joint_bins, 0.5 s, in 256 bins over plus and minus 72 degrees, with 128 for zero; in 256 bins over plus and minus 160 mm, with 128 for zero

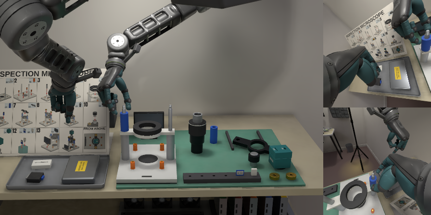R joints 53 20 -96 79 109 -49 -40, 326 58 194, -50 1 -87, 2 100 0, 27, tips 15 18 124, 15 76 125, 7 44 74, -10 40 66. L joints 23 68 -72 119 11 -36 55, 375 231 199, 0 0 -100, -90 43 0, 0, tips 21 -44 80, 17 -48 125, 6 -43 75, -10 -40 66. Torso joints 627. Base. Camera -635 1030 701, 59 -72 -35, -77 -63 -1

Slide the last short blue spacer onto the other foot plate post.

127 146 130 133 134 115 106 72 128 128 128 128 128 128 128 128 128 128 128 128 128 128 128 128 128 128 128 0 128 128 128 128 128 128 128 128 128 128 128 128 128 128 128 128
